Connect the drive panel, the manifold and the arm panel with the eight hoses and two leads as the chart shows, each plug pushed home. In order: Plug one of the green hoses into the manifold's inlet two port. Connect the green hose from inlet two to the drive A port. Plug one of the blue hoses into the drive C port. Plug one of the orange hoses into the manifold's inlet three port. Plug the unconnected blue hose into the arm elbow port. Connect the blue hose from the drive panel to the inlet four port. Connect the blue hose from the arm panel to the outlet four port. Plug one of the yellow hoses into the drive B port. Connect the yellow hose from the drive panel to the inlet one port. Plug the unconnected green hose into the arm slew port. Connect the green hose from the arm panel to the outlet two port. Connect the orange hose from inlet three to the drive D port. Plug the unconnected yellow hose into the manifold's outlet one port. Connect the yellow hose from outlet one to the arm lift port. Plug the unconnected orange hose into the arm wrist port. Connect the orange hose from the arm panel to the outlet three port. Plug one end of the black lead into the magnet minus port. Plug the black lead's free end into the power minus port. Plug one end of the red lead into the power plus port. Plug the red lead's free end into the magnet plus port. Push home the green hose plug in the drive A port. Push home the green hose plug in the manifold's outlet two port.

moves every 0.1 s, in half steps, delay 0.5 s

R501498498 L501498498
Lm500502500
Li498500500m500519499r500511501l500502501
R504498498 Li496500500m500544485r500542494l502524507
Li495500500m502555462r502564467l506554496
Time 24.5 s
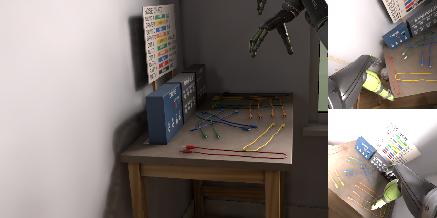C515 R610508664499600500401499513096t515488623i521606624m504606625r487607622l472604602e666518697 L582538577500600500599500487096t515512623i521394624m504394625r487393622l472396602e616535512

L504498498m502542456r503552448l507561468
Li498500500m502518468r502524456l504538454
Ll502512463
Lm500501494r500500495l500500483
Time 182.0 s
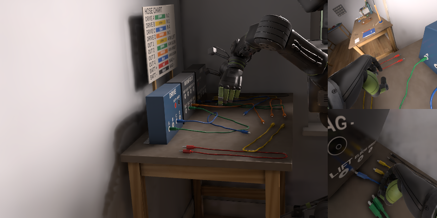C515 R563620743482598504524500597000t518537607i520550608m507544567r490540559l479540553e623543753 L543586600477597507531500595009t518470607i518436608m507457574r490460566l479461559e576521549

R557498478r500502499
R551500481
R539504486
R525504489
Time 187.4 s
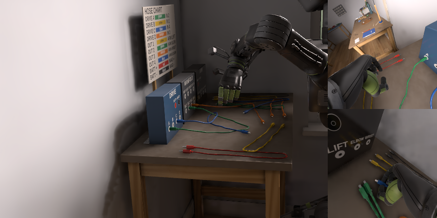C515 R570620737481598502512500599002t517533607i518557609m506543574r490540566l479539559e628543756 L543586600477597507531500595009t518470607i518436608m507457574r490460566l479461559e576521549

Ri503486492m500500497r500500497l500500498
Rm500500497r500500497l500500498
R503494499
R503490499m500500497r500501497l500501498
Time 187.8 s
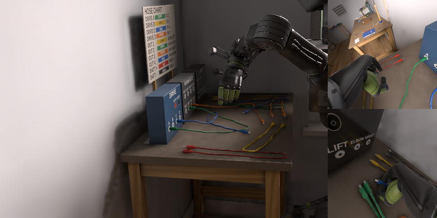C515 R570620737481598502512500599000t518535605i519556607m506543571r490540563l479539557e628543756 L543586600477597507531500595009t518470607i518436608m507457574r490460566l479461559e576521549

R500480500500502500500
R495470504500504500500
R486464515497510498500m500501498r499501499l500501499
R476462525495518497500
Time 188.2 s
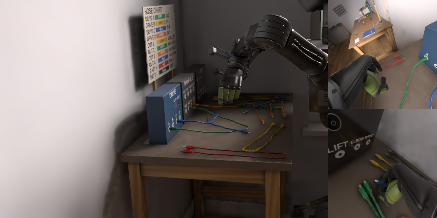C515 R570620737481598502512500599000t518534606i519556608m506544568r490540560l479539554e628543756 L543586600477597507531500595009t518470607i518436608m507457574r490460566l479461559e576521549

R468466530494524499500
R468476530494522499500r500502499l500501499
R478486522497514498500
R489492510498506499500
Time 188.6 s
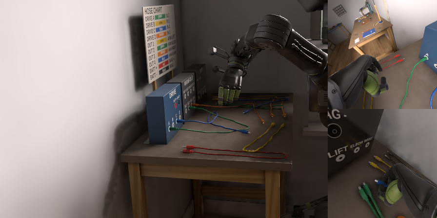C515 R569617737481598502513500599000t518534606i519556608m506544565r490541557l479540552e628541756 L543586600477597507531500595009t518470607i518436608m507457574r490460566l479461559e576521549

R496496502
hold
hold
hold
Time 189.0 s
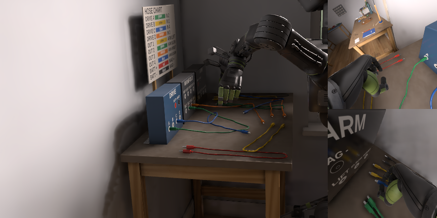C515 R563610743483599500528505596001t518534606i519556608m506545563r490542556l478541551e627540754 L542586600477597507531500595009t518470607i518436608m507457574r490460566l479461559e576521549

hold
R488498505500502500500e490492489
R473498510502504501500e481494484
R461496512501504503500e475504483
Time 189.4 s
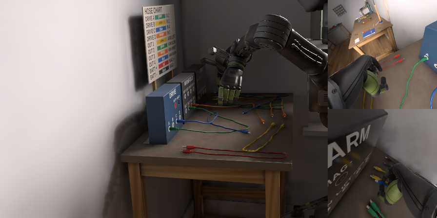C515 R561609745483599500531505595001t518534606i519556608m506545563r490543556l478542551e626540754 L543586600477597507531500595009t518470607i518436608m507457574r490460566l479461559e576521549

R457498514
R462498513
R471498510502502501500
R480496507
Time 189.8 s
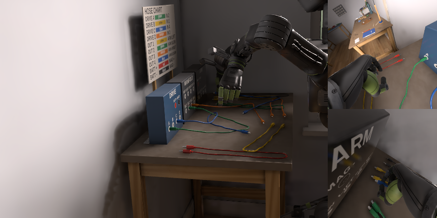C515 R559610745483599500532505595001t518534606i519556608m506545563r490543556l478542551e625539753 L543586600477597507531500595009t518470607i518436608m507457574r490460566l479461559e576521549

R486498504
R489498503
R491498504
R494498503
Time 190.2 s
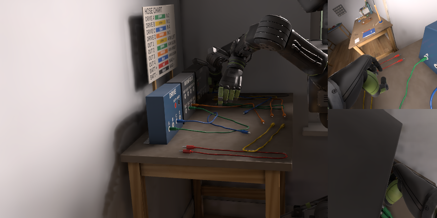C515 R551610748483599501533505594001t518535606i519556608m506545563r490543556l478542551e620541749 L542586600477597507531500595009t518470607i518436608m507457574r490460566l479461559e576521549

R495498501
R495498501
hold
hold
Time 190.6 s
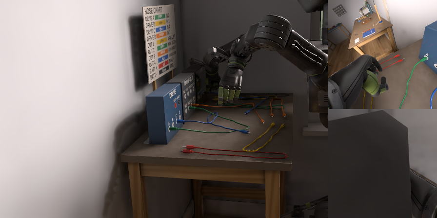C515 R547610749483598501534505594001t518535606i519556608m506545563r490543556l478542551e617542747 L543586600477597507531500595009t518470607i518436608m507457574r490460566l479461559e576521549

R495496501
R493496500
R490496501
hold
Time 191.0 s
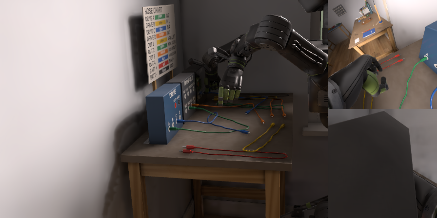C515 R547610750483598501534505594000t517535606i519556608m506545563r490543556l478542551e616542747 L543586600477597507531500595009t518470607i518436608m507457574r490460566l479461559e576521549

hold
R493498500
hold
hold
